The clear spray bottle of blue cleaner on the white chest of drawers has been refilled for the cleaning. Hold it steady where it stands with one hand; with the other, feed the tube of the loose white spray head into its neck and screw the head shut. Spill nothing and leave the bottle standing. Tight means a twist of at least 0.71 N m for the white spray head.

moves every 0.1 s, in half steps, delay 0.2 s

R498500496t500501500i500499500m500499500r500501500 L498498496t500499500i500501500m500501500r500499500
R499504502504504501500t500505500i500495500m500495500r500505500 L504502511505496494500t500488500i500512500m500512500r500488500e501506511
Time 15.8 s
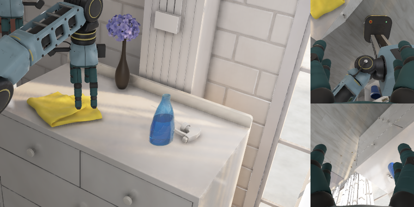C530 R468625479500600500473500596112t519434631i519566631m481566631r481434631e429596418 L408619533500600500527500404111t519566631i519434631m481434631r481566631e345602552

R501510508513510503500e516504479 L512506534514490485500e495516519
R505520519526520505500t500505500i500496500m500496500r500504500e530510460 L526514568525482471500t500489500i500511500m500511500r500489500e481528528
R510530530538530509500t500504500i500496500m500496500r500504500e542514442 L541522602534474456500t500489500i500511500m500511500r500489500e467540533
R512538537547538514500t500504500i500496500m500496500r500504500 L552528623540468445500t500489500i500511500m500511500r500489500
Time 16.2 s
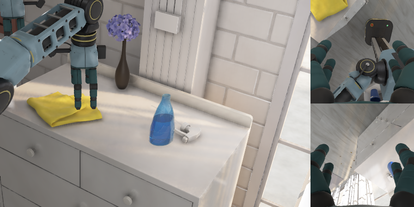C530 R468626480500600502475498597108t519438631i519562631m481562631r481438631e430596417 L409620535503600502529501404098t519557631i519442632m481442632r481558632e344603554

R512542540551542516500t500501500i500499500m500499500r500501500 L556532634542464439500t500489500i500511500m500511500r500489500
R513544543551544519500t500509501i500486502m500486502r500514502 L561534635540462435500t500489500i500511500m500511500r500489500
R514544544550546521500t500501500i500499500m500499500r500501500 L566538634537462432500t500489500i500511500m500511500r500489500
R516546545549548525500t500509501i500485502m500486502r500515502 L570542632532462432500t500489500i500511500m500511500r500489500e487592560
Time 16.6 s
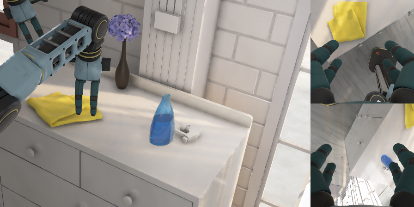C530 R470633487496596529498471596099t519443631i519558632m481558632r481442632e436598407 L419625558530591527549509414070t519543631i519456631m481456631r481544631e339611560

R519548545548550526500t500497499i500504498m500504498r500496498 L575544628526462429500t500488500i500511500m500511500r500489500e497596560
R519550545547552528500 L582548620520462427500t500489500i500512500m500512500r500488500
R520550546545552530500m500507498e511510476 L588552613516464427500t500494500i500511500m500511500r500489500
R520552546544552534500i500504499r500496499e502504491 L594558605510466427500t500496499i500506499m500506499r500494499
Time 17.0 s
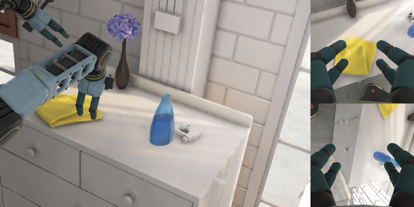C530 R473641496495583555528448581087t519447632i519550632m481551632r481450632e439601399 L431632582553569550570499428044t519529632i519468632m481468632r481532632e336626570

R520554546543554536500e499500504 L599562598503468427500t500496499i500505499m500505499r500495499
R525556547542556537500e505502514 L605568590496468426500t500499500i500502500m500502500r500498500
R528558546541558539500e517510518 L610574580489470429500i500501500m500501500r500499500
R532558547540558540500e529520522 L619580566481470433500
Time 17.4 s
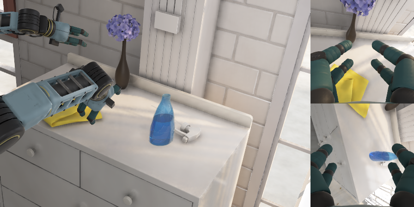C530 R476649505500567575560440553096t519444631i519556631m481556631r481444631e440602397 L447641601563542565577471443029t519522631i519476631m481476631r481524631e338636576

R533560546538558542500e543534523 L622584551474472435500
R532558544535554540500e553546520 L617584532470472444500
R528554539532548537500 L607578512466474456500e627616502
R527550533528544532500 L596572496466478466500e609544496
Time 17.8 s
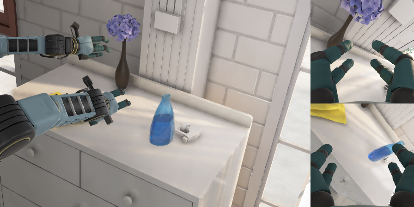C530 R482658514512550586585450517096t519444631i519556631m481556631r481444631e444604400 L467653613565526572568438461029t519523631i519477631m481477631r481523631e355654585

R529552535528546532500e589616503 L600568481462478471500e610504491
R534558541532550534500e599662505 L607572469455474473500e624506479
R544568544533556536500e595698517 L616578453447472480500
R554574544533558533500e573714533 L619584437441470488500e651518444
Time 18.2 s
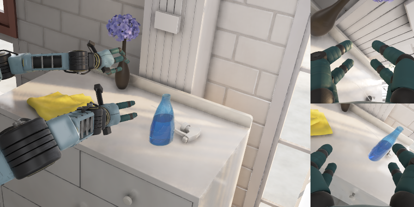C530 R487666522526539588594468486096t519444631i519556631m481556631r481444631e455616402 L484666613560529575557419486029t519523631i519477631m481477631r481523631e375667585

R563574543535558527500e542718550 L615584422438468495500e651494432
R564574541535558520500e513714563 L608580412439466501500e649468418
R560568533530550510500e490684566 L591562414446468504500e633454413
R550558523523538503500e476646557 L572546426457474507500e610462413
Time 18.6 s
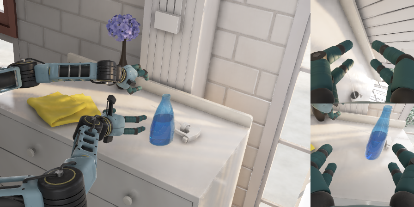C530 R496678530547531583588490453096t519444631i519556631m481556631r481444631e468647407 L504681604549550571550417524029t519523631i519477631m481477631r481523631e399669578

R536540512516524499500e478596539 L545526448471482505500e574476430
L523514470e540490458
R504508501504506498500
L499500494
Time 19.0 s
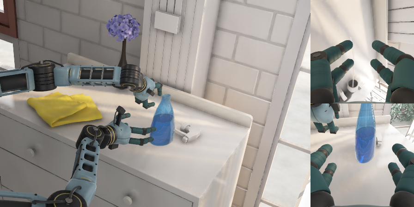C530 R504686534562524575577500437096t519444631i519556631m481556631r481444631e466672416 L515689594538567564548426548029t519523631i519477631m481477631r481523631e418663565

hold
hold
hold
hold
